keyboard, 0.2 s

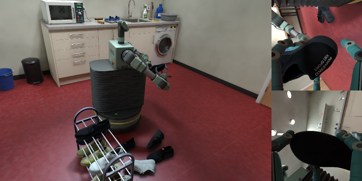R 325 706 1827, -22 -60 77, -65 68 34, 102, tips 0 -66 147, 49 31 147, -46 26 147. L 225 799 1920, 30 46 -83, -52 81 26, 126, tips 0 71 147, 61 -35 147, -61 -35 147. Base. Camera 1336, 3 48 87, 100 -6 0

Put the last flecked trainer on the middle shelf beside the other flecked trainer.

R> x14 middle 0 1 1 L> x1 thumb 0 -2 0 index -1 1 0 middle 1 1 0
